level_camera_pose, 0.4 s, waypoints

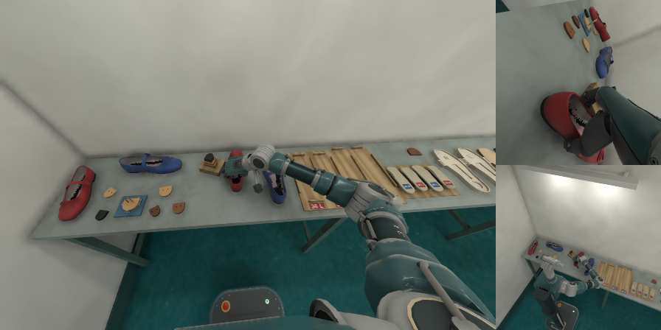R -55 590 435, -1 92 40, -100 -1 -1, 55, tips 15 9 124, 24 77 125, 6 80 125, -10 40 62, -21 40 56. Base. Head -5 50. Camera 617, 0 77 64, 100 0 0
R486648359499592540400499499055t500500500i500500500m500500500r500500500l500500500 B500500500 E500500

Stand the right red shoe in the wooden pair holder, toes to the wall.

R486642359499592540400499499040t503544489i498476495m499477494r500500496l500500498
